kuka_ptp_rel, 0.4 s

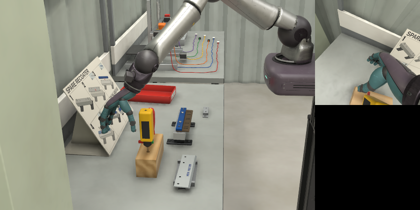R joints -16 61 26 70 121 -29 -98, 647 355 177, -11 28 -95, 99 -9 -14, 86, tips 15 -4 124, 21 98 125, 4 97 125, -12 98 122, -28 98 106. Torso joints 864. Base. Camera 330 1484 752, 15 -91 -39, -99 -15 -3

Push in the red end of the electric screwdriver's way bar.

PTP_REL {A1 5.53, A2 6.62, A3 4.73, A4 -3.88, A5 3.94, A6 -1.60, A7 -14.17}
GRIP(85.9)
